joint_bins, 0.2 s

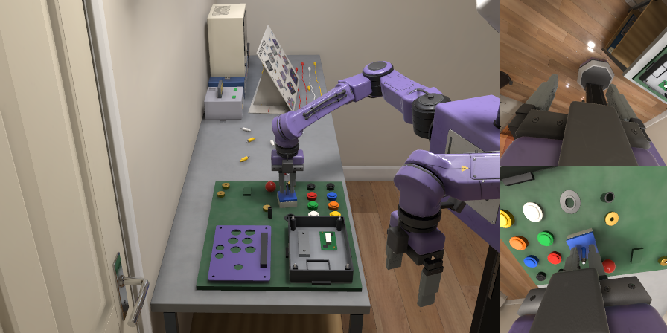R joints 77 98 88 112 -67 -91 -28, 382 -483 69, 0 0 -100, 94 -35 0, 20. L joints 162 42 30 112 -18 -93 65, 439 242 307, 0 0 -100, 0 -100 0, 94. Torso joints 744. Base. Camera 939 897 982, -27 -83 -49, -95 32 -2

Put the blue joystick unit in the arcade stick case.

128 128 128 128 128 128 128 1 128 128 128 128 128 128 128 255 128 128 128 128
